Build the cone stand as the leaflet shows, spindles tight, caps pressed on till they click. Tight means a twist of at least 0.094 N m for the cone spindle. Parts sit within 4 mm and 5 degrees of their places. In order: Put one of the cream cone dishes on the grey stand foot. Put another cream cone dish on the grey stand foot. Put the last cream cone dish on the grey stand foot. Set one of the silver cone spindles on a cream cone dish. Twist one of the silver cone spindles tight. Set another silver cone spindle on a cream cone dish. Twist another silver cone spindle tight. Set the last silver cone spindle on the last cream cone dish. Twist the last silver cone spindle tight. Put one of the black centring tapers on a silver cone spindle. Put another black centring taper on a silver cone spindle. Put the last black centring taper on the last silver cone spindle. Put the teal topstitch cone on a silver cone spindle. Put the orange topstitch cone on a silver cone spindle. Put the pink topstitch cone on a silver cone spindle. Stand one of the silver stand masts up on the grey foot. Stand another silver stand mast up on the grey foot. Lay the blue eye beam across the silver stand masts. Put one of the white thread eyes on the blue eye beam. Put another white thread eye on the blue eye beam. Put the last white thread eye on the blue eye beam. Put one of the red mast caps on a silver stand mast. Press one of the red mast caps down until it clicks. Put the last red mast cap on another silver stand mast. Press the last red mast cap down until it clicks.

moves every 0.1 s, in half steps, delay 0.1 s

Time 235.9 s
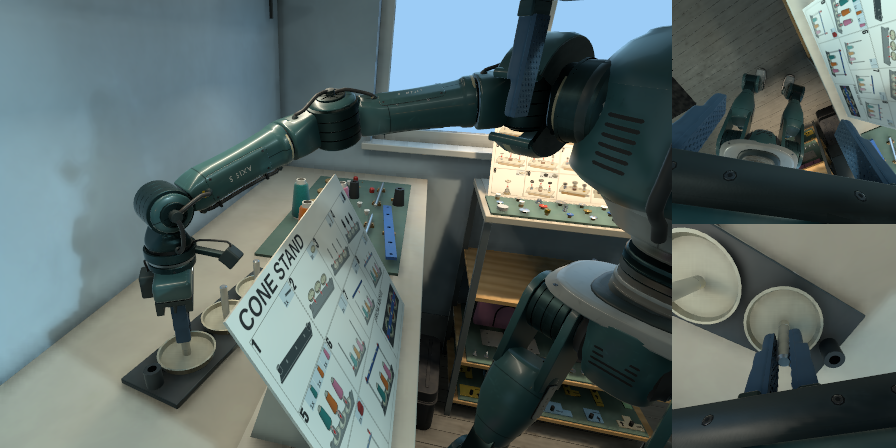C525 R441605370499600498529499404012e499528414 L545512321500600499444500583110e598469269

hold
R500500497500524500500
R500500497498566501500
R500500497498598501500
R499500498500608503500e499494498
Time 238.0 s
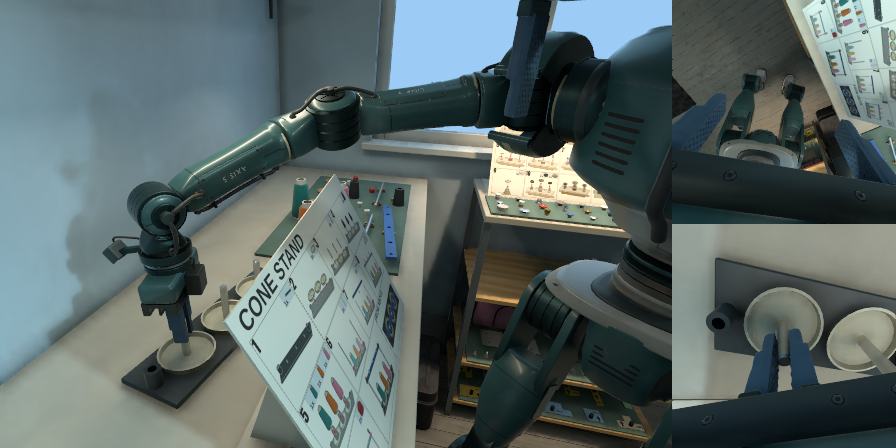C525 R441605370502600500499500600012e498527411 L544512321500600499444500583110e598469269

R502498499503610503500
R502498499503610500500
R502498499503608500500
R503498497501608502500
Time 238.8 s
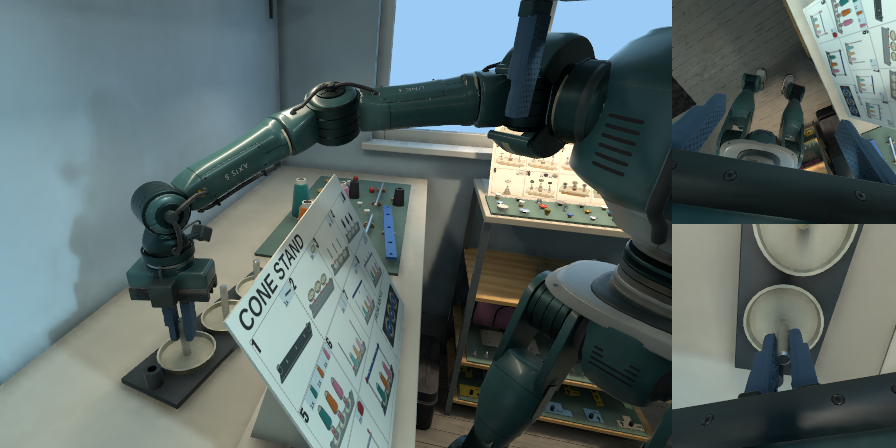C525 R441605370500600498600499498012e498525412 L545512321500600500443500582110e598470269

R501498502502512499500
hold
hold
R501498502500500500512
hold
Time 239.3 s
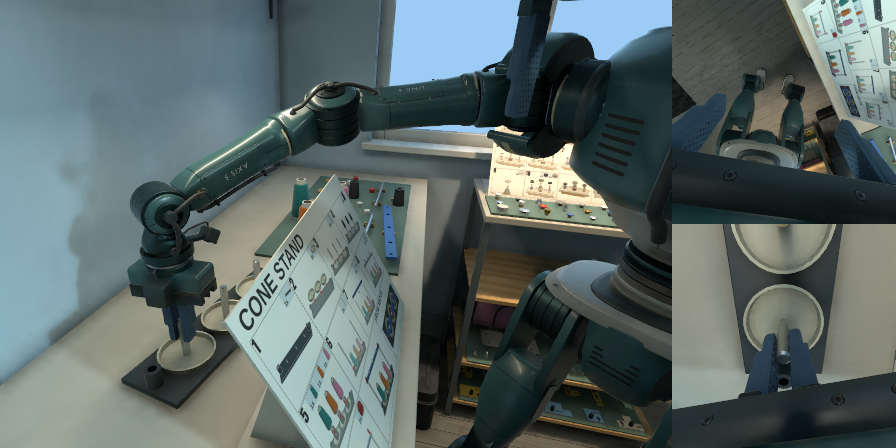C525 R441605370501600498598499479012e498525412 L545512321500600500444500583110e598470269

R501498502
hold
hold
hold
R501478502
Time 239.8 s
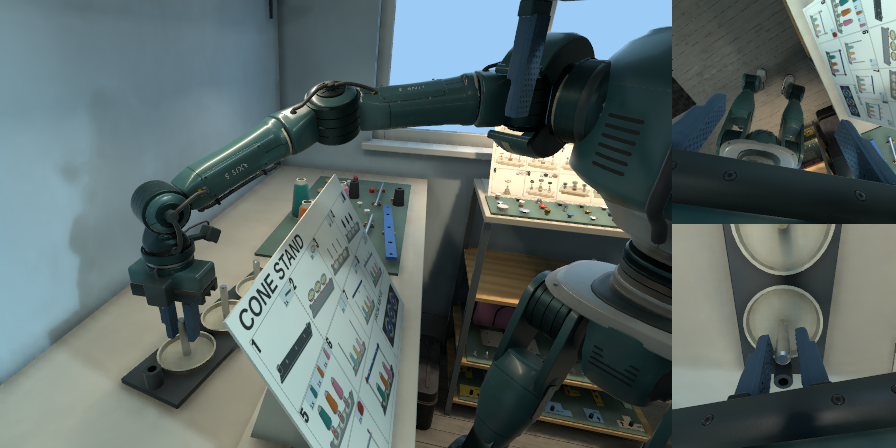C525 R441604370501600498598499479024e498525412 L545512321500600499444500583110e598470269

R502454506500500500528
R510442531
R522448557
R531464581
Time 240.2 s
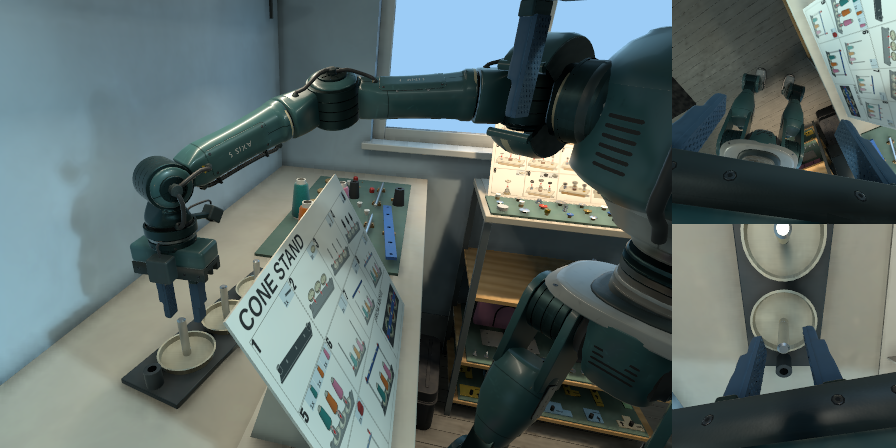C525 R443595374500600498598499479042e498520418 L545512321500600500444500583110e598470269

R536478593
R541486599
R541488599
R540488600502500499500
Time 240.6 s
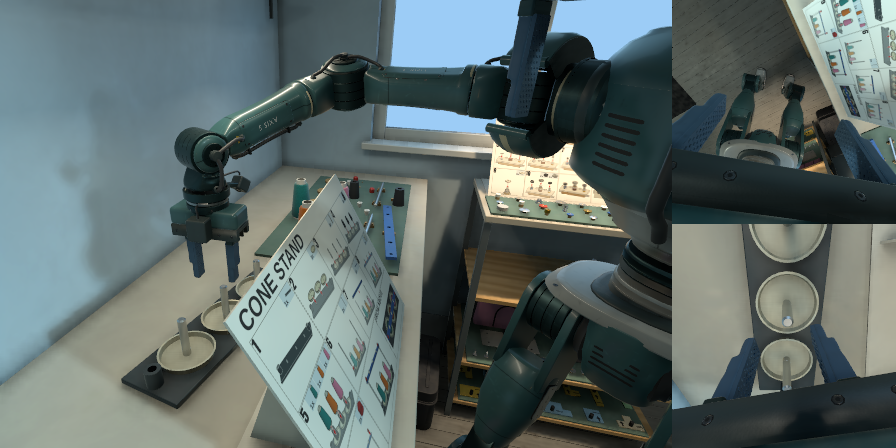C525 R451591394500600498598499479052e504516440 L545512321500600500444500583110e598470269

R540486600
R540488597
R541488599
R540486600
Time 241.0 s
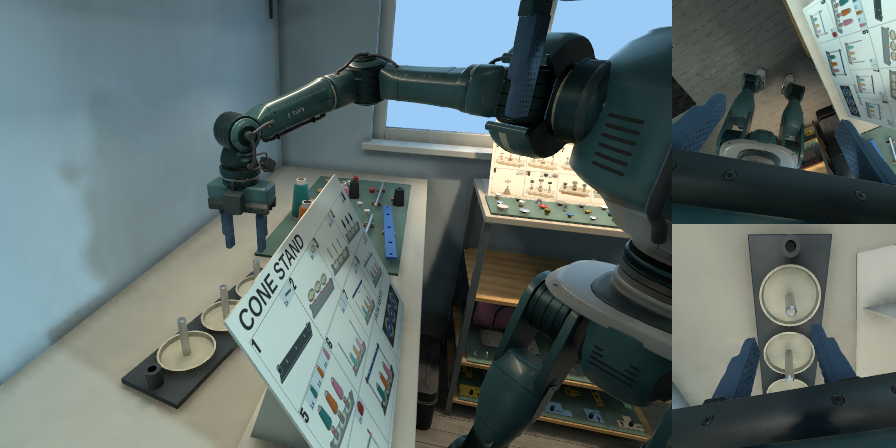C525 R460588415500600498598499479052e515515458 L545512321500600500444500583110e598470269

R540486600502500499500
R541488599
R540488600
R540488600503500500500e574520542
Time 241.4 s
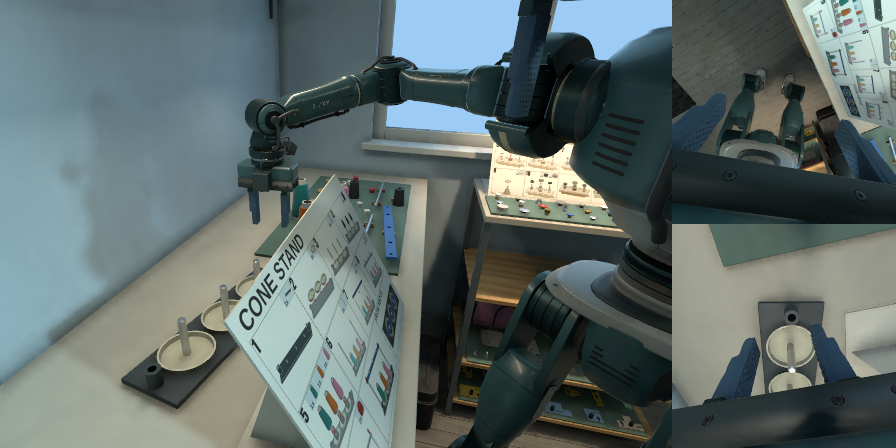C525 R469585436500600499598499479052e530517472 L545512321500600500444500583110e598470269

R541488599e575518539
R540488597e571516532
R541486599e566512526
R541486599e565512521
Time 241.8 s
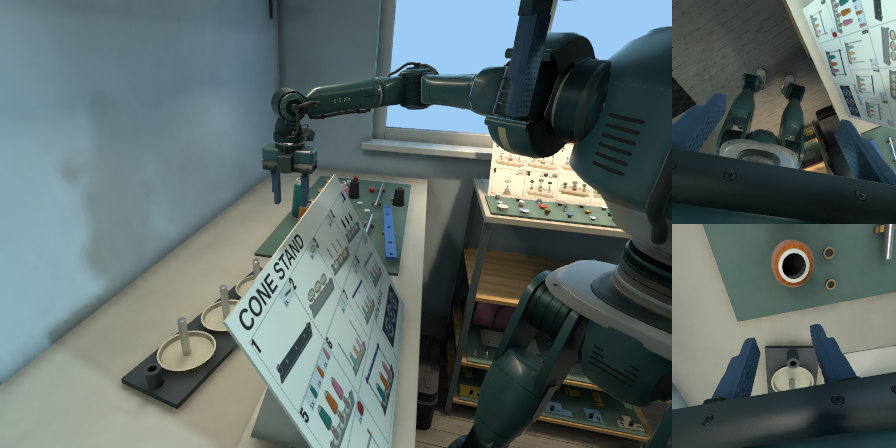C525 R476583455500600499598500480052e546521481 L545512321500600500444500583110e598470269

R541490602e555508516
R540504597502500499500e552508512
R537522591
R529550569
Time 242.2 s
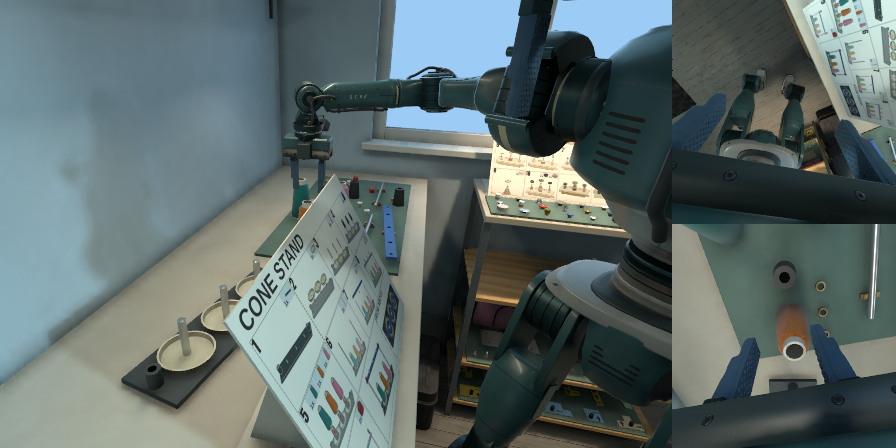C525 R486582478500600500598500480052e559523484 L545511321500600499444500583110e598469269

R520568549
R509562524e500508500
R503546510e499514498
R501524502500498500500e497506500
